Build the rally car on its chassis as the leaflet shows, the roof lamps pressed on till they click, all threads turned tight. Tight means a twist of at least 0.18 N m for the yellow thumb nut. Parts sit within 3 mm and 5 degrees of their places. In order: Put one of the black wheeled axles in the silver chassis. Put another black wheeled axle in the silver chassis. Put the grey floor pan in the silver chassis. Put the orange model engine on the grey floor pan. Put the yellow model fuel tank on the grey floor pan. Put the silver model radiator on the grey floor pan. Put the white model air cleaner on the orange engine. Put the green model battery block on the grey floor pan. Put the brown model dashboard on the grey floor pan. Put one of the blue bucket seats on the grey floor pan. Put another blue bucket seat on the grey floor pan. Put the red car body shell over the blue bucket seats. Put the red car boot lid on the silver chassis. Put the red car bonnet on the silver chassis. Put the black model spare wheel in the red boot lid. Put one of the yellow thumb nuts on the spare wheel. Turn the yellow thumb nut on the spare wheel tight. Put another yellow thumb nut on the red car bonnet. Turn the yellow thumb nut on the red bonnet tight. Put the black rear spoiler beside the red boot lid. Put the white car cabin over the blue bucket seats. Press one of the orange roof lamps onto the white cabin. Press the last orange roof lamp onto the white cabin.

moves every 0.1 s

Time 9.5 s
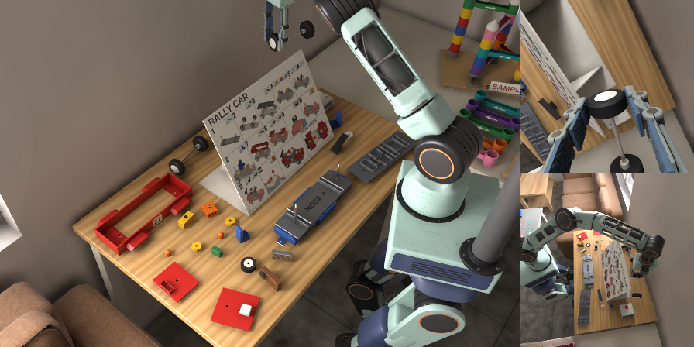C546 R511703576500600500445500583049e538634493

R517472460500523499500e501462456
R521492450500528499500e500463447
R522514449499529499500e501471450
R521529453499527499500e502479458
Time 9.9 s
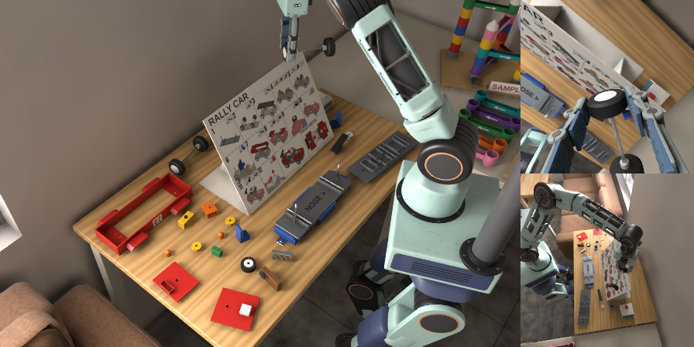C546 R520702555500600501482499598050e539618472

R519539458499525499500e500487466
R517543460499523499500e497493472
R517544461499522499500e496496476
R517544462500522499500e495498479
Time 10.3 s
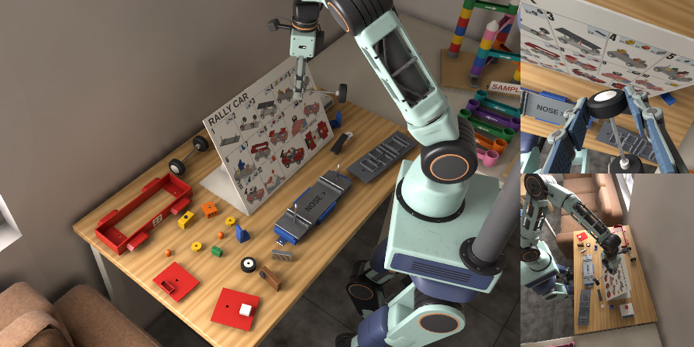C546 R527721537500600500518500598050e539613460

R517545462500522499500e494501482
R516544463500521500500e493504486
R516545464499520500500e490506490
R515547466499519500500e488509496
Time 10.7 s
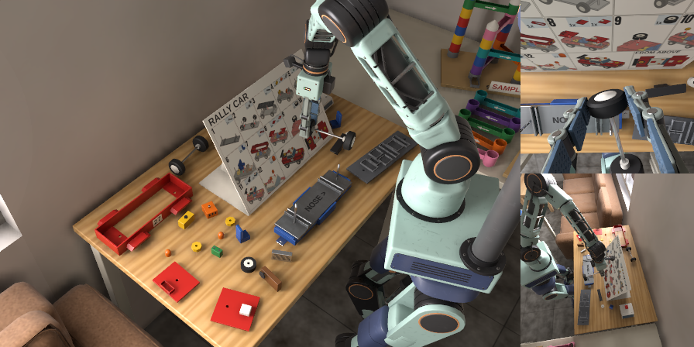C546 R534741521500600500547500588049e536615453

R513550470499517499500e485513503
R511550475500514499500e484516510
R508544483500510500500e485517515
R505538489500506500500
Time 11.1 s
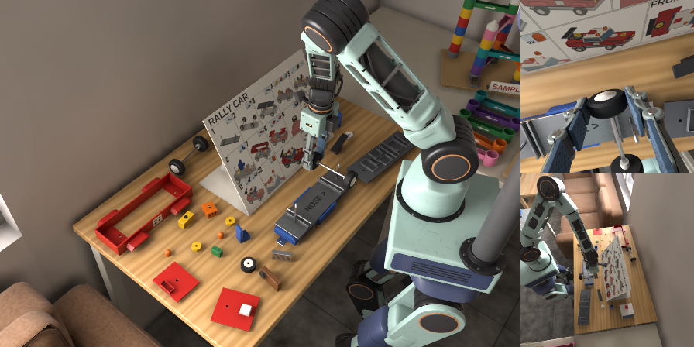C546 R538762512501600500563499577049e529621457

R502527495
R500517498
R500508500
hold
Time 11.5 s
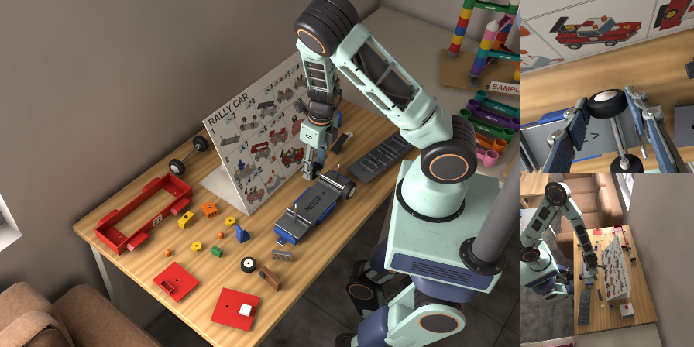C546 R538768511501600501564499577049e526626462

hold
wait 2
R500503499
R500507499500501500500
R500508500
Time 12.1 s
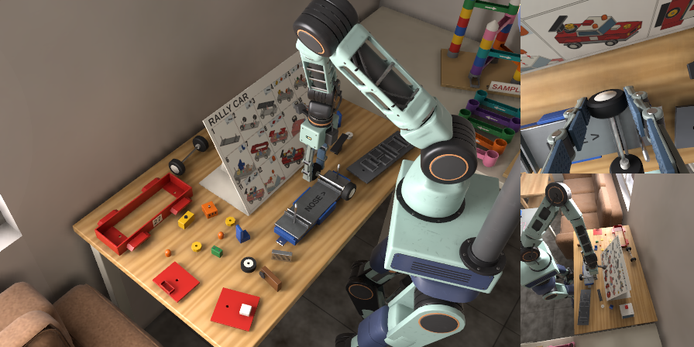C546 R538770511501600501564499577049e526626463

R500508500
R500507500
R500506500
hold
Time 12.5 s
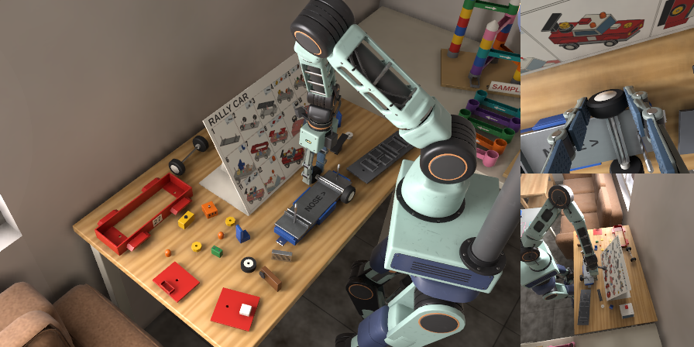C546 R538773511501600501564499577049e525629465

R500501500
hold
hold
R500500500500500500510
